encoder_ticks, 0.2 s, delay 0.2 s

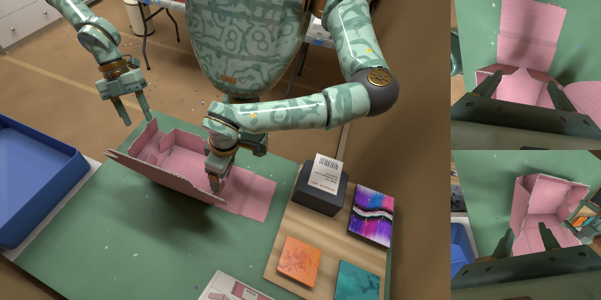R joints 99 52 -104 119 94 -57 60, 466 -134 990, 28 42 -86, -48 84 26, 52. L joints 85 31 -95 95 110 -97 5, 479 132 907, -1 0 -100, 100 0 -1, 94. Torso joints 346. Base. Camera 779 269 1474, -53 -23 -81, -42 91 1
3175,2643,865,3408,3113,1396,2729,52,3020,2401,969,3128,3294,948,2101,94,346,0,0,2048

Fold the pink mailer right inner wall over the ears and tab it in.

3027,2799,900,3379,2975,1665,2834,45,3007,2397,966,3115,3291,955,2091,94,345,0,0,2048
